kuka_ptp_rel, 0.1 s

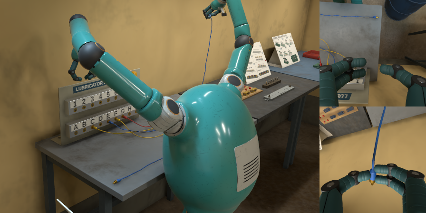R joints 130 93 -57 57 68 -103 -92, 442 -630 587, 67 -30 -68, 31 94 -12, 5, tips 0 -12 130, 12 11 130, -12 10 131. L joints 144 69 -112 80 132 -106 -56, 440 268 385, -13 1 -99, 1 100 1, 24, tips 0 22 129, 12 -20 130, -12 -20 130. Torso joints 471. Base. Camera -756 1201 861, 60 -72 -36, -75 -65 5

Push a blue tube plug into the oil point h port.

R: GRIP(0.0)
L: GRIP(23.8)
